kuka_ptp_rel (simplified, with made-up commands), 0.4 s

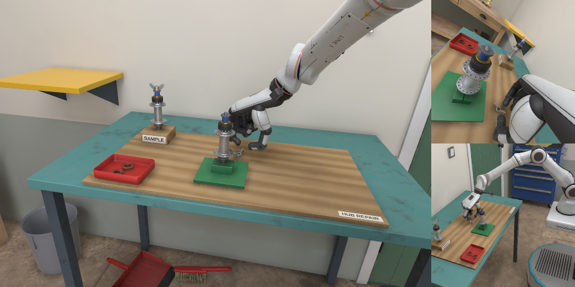R joints -20 41 82 33 43 -88, 690 349 49, 1 0 -100, 42 91 1, 13, tips 24 42 154, 25 90 156, 9 62 105, -14 57 94, -30 55 85. Torso joints 445. Base. Camera -74 291 401, 90 17 -41, 20 -98 4

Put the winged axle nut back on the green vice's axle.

PTP_REL {A1 -1.31, A2 2.81, A3 -1.31, A4 1.69, A5 -2.16, A6 0.14}
GRIP(12.1)
